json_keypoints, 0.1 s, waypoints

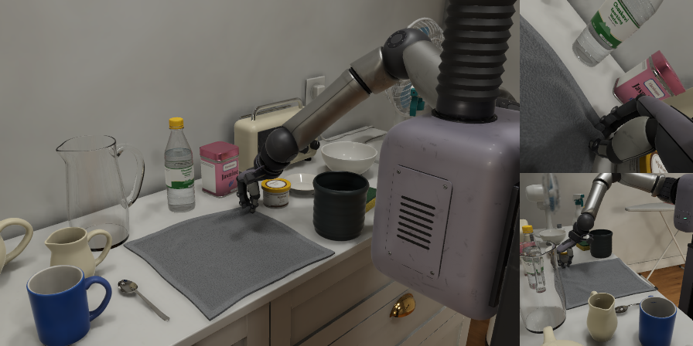R 587 -142 14, 3 0 -100, 100 -7 3, 9, tips 12 27 104, 18 47 106, 3 49 105, -11 45 103. Camera -201 529 516, 69 -62 -38, -67 -74 0
{"arm": {"points": [583.6, -142.0, 134.1, 572.6, -140.6, 13.8, 601.2, -142.6, 14.5], "thumb": [12.0, 26.6, 104.1], "index": [17.6, 47.3, 105.6], "middle": [3.5, 48.6, 104.8], "ring": [-10.5, 44.9, 102.6]}}

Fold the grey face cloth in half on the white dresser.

{"arm": {"points": [582.0, -142.0, 130.1, 573.1, -141.0, 9.9, 596.7, -142.6, 10.4], "thumb": [12.1, 28.7, 104.1], "index": [17.6, 43.0, 105.7], "middle": [3.4, 45.7, 105.8], "ring": [-10.5, 40.7, 102.5]}}
